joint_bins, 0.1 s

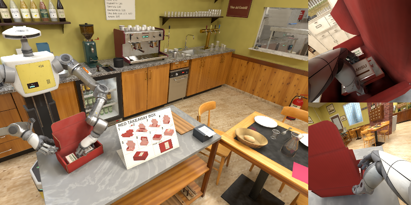R joints 10 38 -40 122 9 -47 95, 565 -111 928, 20 74 -64, 97 -25 0, 64, tips 12 11 134, 25 91 135, 6 91 135, -11 91 131. L joints 53 27 -57 70 95 -66 -48, 632 43 820, -20 -2 -98, -2 100 -2, 83, tips 11 -3 134, 25 -101 136, 7 -101 135, -12 -102 131. Torso joints 796. Base. Camera 1580 -297 1723, -60 64 -49, 72 69 3

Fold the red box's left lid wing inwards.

128 126 125 130 127 127 126 161 128 128 128 128 128 128 128 128 128 128 128 128 128 128 128 128 128 128 128 207 128 128 128 128 128 128 128 128 128 128 128 128 128 128 128 128
